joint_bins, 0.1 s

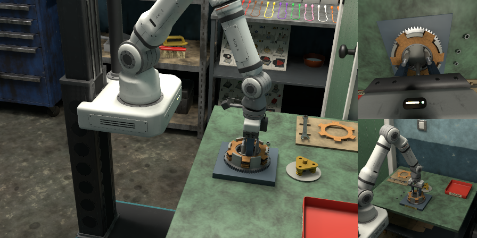R joints 22 32 121 0 27 -22, 472 -163 64, -1 0 -100, -1 100 0, 46. Torso joints 509. Base. Camera 555 -1464 890, -20 85 -49, 97 24 1

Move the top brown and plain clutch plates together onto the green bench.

128 128 128 128 128 128 127 128 128 128 128
